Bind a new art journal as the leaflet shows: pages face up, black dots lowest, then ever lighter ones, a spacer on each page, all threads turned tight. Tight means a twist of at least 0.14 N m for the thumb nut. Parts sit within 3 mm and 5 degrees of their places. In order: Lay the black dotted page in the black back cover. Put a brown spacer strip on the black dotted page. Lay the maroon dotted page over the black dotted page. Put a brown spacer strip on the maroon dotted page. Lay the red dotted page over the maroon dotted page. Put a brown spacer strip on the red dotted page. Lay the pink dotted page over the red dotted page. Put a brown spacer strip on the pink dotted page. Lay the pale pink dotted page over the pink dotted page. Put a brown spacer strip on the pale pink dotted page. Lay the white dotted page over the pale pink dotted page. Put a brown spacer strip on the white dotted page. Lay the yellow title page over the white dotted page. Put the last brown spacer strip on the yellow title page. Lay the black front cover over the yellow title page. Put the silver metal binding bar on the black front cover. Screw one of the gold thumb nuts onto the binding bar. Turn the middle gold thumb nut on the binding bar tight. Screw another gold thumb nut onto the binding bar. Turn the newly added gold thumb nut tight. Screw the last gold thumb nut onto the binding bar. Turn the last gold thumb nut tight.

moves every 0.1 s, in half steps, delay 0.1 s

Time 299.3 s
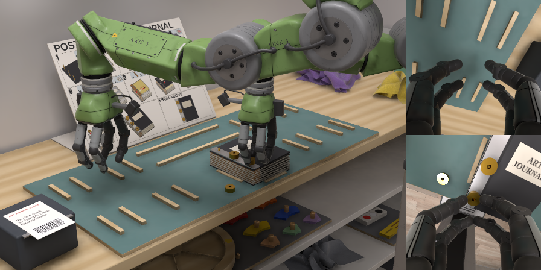C523 R526640553500600500550500587017t518485646i518517646m482506643r482493643e603578548 L447631533500600500451500413032t518524647i518476646m482476647r482524646e514568495

R489502488500612500500
R488500490500612500500
R487500494499612502500
R486502498499612502500
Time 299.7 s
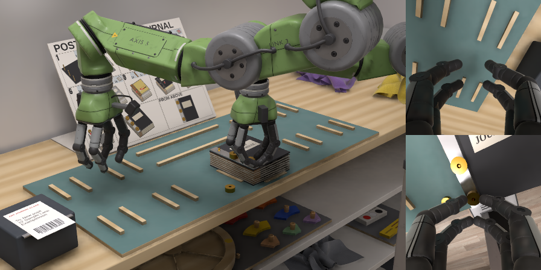C523 R523640551500600500597500524016t518485646i518516645m482506643r482493643e601581547 L447631533500600500451500413032t518524647i518476646m482476647r482524646e514568495

R486502501500612500500
R486502504500612500500
R488502508500612500500
R490500512499614502500
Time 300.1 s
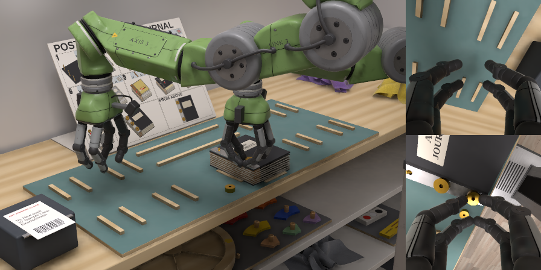C523 R520640551500600501585500448016t518485646i518516645m482506643r482493643e597583548 L447631533500600500451500413032t518524647i518476646m482476647r482524646e514568495

R493500515499614502500
R495502515500612500500
R498502514500604500500t501509497i500490497
R502500510500568500500
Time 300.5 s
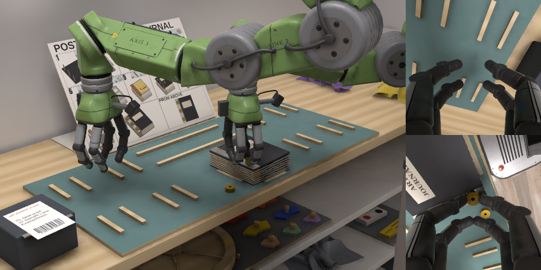C523 R518640554500600500522500402016t518484646i518515645m482506643r482493643e595586548 L447631533500600500451500413032t518524647i518476646m482476647r482524646e514568495

hold
R503502500
R504502498500500500500
hold
